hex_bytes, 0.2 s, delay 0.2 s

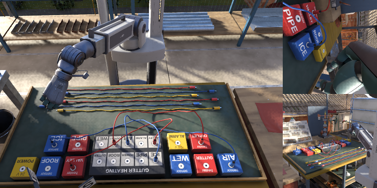R -380 664 496, -65 76 -4, 8 2 -100, 7, tips 15 29 122, 15 66 123, 6 36 87, -8 32 78, -18 33 70. Base. Camera 849, 0 77 64, 100 0 0

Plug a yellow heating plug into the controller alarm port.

80A7539E583B73E820ED1800800800800800800800800800800800800800800800800800800
